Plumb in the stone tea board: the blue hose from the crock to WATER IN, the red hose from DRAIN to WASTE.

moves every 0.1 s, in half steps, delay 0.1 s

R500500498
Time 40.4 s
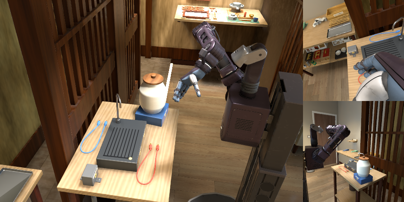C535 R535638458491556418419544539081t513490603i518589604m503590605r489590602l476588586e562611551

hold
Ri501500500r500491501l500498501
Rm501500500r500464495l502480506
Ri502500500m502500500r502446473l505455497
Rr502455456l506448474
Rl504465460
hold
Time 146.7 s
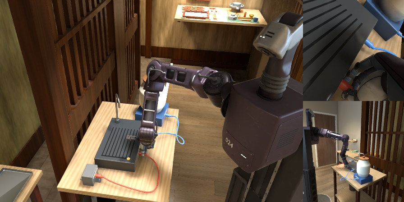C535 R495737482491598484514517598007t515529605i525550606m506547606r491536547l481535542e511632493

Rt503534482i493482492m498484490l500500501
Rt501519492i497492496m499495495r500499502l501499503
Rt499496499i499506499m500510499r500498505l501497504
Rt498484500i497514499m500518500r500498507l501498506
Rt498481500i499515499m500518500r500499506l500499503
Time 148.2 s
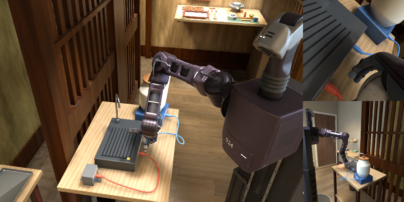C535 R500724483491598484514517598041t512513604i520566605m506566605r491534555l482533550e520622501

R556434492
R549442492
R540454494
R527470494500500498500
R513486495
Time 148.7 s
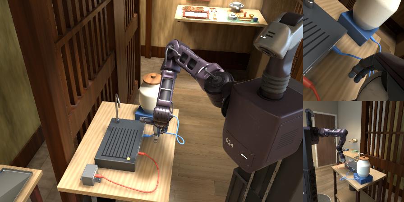C535 R512709481491598484513517598041t512513604i520566605m506566605r491534555l482533550e531614507

hold
hold
hold
hold
hold
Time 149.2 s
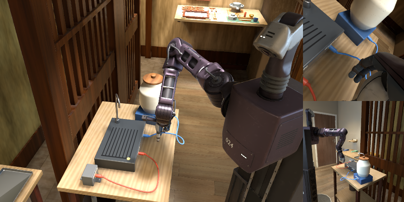C535 R512708481491598484514517598041t512513604i520566605m506566605r491534555l482533550e531614507

hold
hold
hold
hold
hold
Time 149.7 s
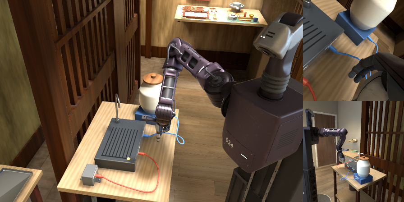C535 R512708481491598484514517598041t512513604i520566605m506566605r491534555l482533550e531614507

done
